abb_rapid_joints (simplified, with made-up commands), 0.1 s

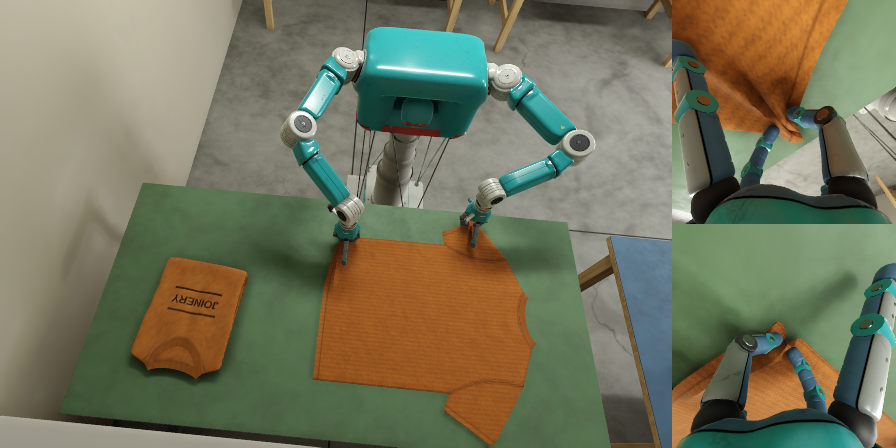R joints 87 43 -98 77 -81 65 139, 534 -204 14, -1 1 -100, -1 100 1, 12, tips 0 -12 123, 96 0 109, 0 14 123, -96 0 109. L joints 72 60 -83 111 -100 73 -23, 420 243 14, 1 0 -100, 0 -100 0, 18, tips 0 15 123, 95 0 109, 0 -17 123, -95 0 109. Torso joints 409. Base. Camera 1189 -224 1353, -47 -1 -88, -10 99 3
T_ROB_R: MoveAbsJ [86.5,42.7,-98.1,77.4,-80.9,65.3,138.9], v10, fine, tool0;
T_ROB_R: g_MoveTo 12.1;
T_ROB_R: Set_thumb [0.0,-11.7,123.1];
T_ROB_R: Set_index [96.0,0.0,108.8];
T_ROB_R: Set_middle [0.0,13.7,123.1];
T_ROB_R: Set_ring [-95.9,0.0,108.9];
T_ROB_L: MoveAbsJ [71.7,60.2,-82.8,110.9,-99.9,72.7,-23.2], v10, fine, tool0;
T_ROB_L: g_MoveTo 17.7;
T_ROB_L: Set_thumb [0.0,14.5,122.9];
T_ROB_L: Set_index [95.3,0.0,109.5];
T_ROB_L: Set_middle [0.0,-16.5,123.0];
T_ROB_L: Set_ring [-95.3,0.0,109.5];
Set_torso [409.4];
Set_base [0.0,0.0,0.0];

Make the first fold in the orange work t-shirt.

T_ROB_R: MoveAbsJ [86.3,42.3,-98.1,77.1,-80.9,65.1,139.0], v20, fine, tool0;
T_ROB_R: g_MoveTo 3.3;
T_ROB_R: Set_thumb [0.0,-6.7,123.1];
T_ROB_R: Set_index [95.9,0.0,108.3];
T_ROB_R: Set_middle [0.0,8.8,123.2];
T_ROB_R: Set_ring [-96.0,0.0,108.3];
T_ROB_L: MoveAbsJ [71.6,60.2,-82.9,110.8,-99.9,72.7,-23.3], v10, fine, tool0;
T_ROB_L: g_MoveTo 10.3;
T_ROB_L: Set_thumb [0.0,10.5,122.9];
T_ROB_L: Set_index [97.1,0.0,108.6];
T_ROB_L: Set_middle [0.0,-12.0,123.0];
T_ROB_L: Set_ring [-97.1,0.0,108.6];
